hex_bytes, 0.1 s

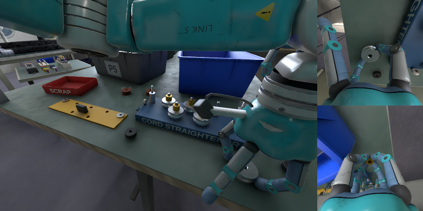R 328 111 327, -1 100 0, 6 0 -100, 10, tips 0 -12 122, 11 0 122, 0 12 122, -13 0 122. L 148 198 112, 1 100 -1, -49 2 87, 38, tips 0 27 123, 92 0 112, 0 -24 124, -96 0 108. Base. Head 22 32. Camera 211, 0 54 84, 100 0 0

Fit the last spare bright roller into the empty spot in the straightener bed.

800800800800800800FFF800800800800800800800800800800800800800800800800800800D6C8007987D97FB80080E8008987C381980080B800800800800800
